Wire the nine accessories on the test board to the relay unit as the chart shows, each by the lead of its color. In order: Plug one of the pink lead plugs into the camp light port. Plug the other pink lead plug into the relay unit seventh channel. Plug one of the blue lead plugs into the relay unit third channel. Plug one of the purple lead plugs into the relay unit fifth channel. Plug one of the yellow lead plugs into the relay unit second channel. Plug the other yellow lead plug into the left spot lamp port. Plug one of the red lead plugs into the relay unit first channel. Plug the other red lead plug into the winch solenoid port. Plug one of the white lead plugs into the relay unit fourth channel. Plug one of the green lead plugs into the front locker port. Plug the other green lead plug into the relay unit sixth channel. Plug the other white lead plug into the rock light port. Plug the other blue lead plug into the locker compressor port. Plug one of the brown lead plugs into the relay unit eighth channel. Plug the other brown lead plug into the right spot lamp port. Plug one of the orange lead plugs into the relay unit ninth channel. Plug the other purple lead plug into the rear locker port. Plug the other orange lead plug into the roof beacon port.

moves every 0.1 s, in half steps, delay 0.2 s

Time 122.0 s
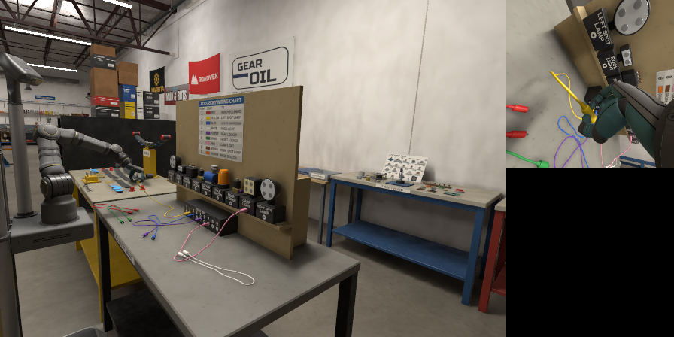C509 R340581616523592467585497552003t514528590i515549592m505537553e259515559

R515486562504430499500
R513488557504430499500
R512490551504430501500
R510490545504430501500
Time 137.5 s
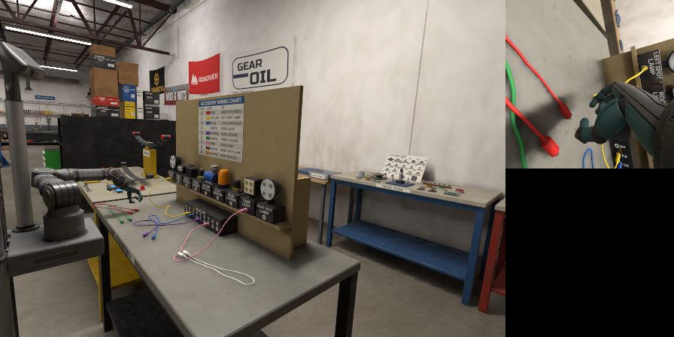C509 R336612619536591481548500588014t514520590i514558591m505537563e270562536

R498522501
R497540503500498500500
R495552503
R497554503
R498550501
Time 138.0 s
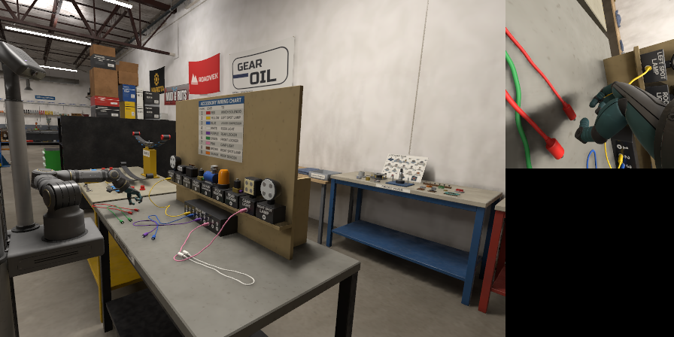C509 R335615620536591481548500588014t514520590i514558591m505537563e270563536

R500544500
R502532499
hold
hold
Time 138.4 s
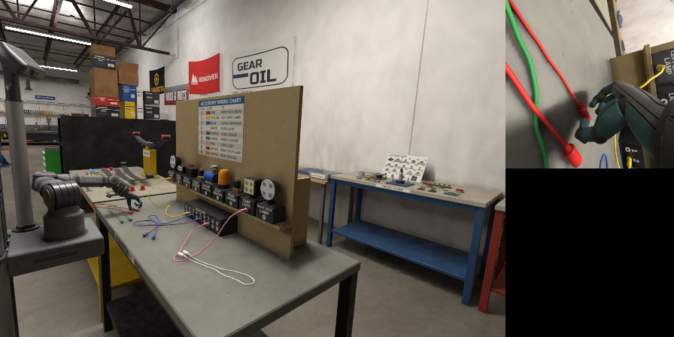C509 R334623620536591481547500588014t514520590i514558591m505537563e270566537

Rt500503500i500497500
Rt500505500i500495500
hold
Ri501495500
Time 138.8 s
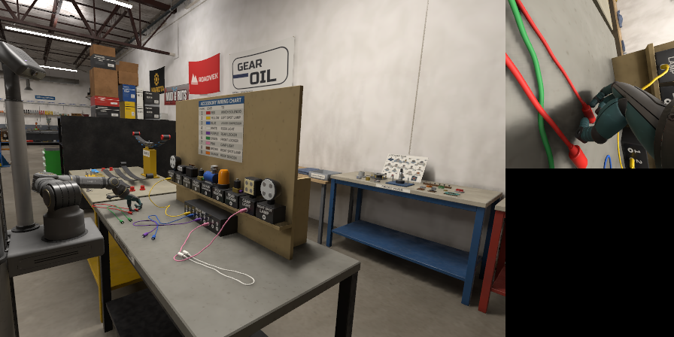C509 R335625620536591481547500588013t514521591i514557592m505537563e270567537

Ri501495500
Rt500501500i500495500
Rt500502500i500495500
Rt501500500i500499500
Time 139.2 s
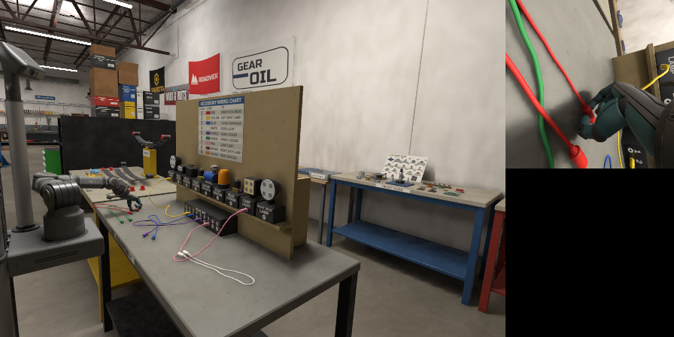C509 R335625620536591481547500588006t514525591i515552592m505537563e270567537

Rt501502499i501497498m500500499
Rt501506497i502493496m500500497
Rt501509495i502491494
Rm500500497
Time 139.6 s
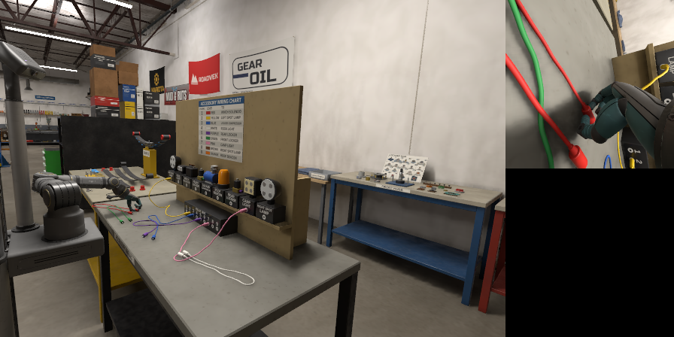C509 R335625620536591481547500588004t515526590i516549591m505537561e270567537

Rt501510496i501490495m500500497
hold
Rm500500497
hold
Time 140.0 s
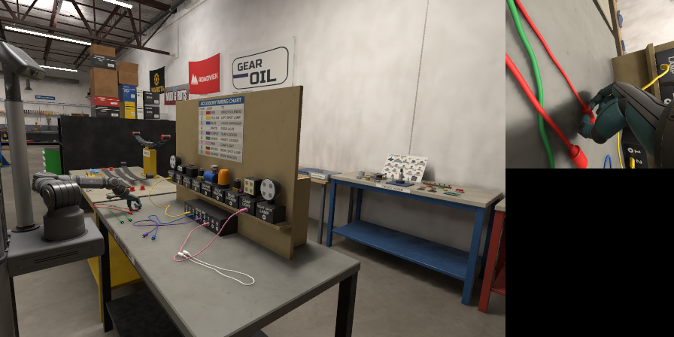C509 R335625620536591481547500588004t515526590i516549591m505537558e270567537

hold
Rm500500498
R502488499
R502466499e497490495
R502434499t501511495m500501498e496476493
R502406499e498462494
